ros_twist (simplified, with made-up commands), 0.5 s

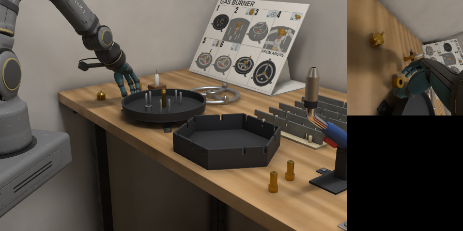R 506 -102 879, 0 -26 -97, 100 0 0, 42, tips 13 12 104, 18 66 106, 3 66 105. Base. Camera -659 -649 1255, 89 32 -33, 33 -94 -2

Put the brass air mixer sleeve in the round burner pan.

twist: {linear: {x: -0.001, y: -0.004, z: -0.010}, angular: {x: 0.00, y: 0.00, z: 0.00}}
gripper: {position: 0.035}
thumb: {thumb_x: 0.000, thumb_y: 0.008, thumb_z: 0.000}
index: {index_x: 0.000, index_y: -0.009, index_z: 0.000}
middle: {middle_x: 0.000, middle_y: -0.008, middle_z: 0.000}
cmd_vel: {linear: {x: 0.000, y: 0.000}, angular: {z: 0.000}}
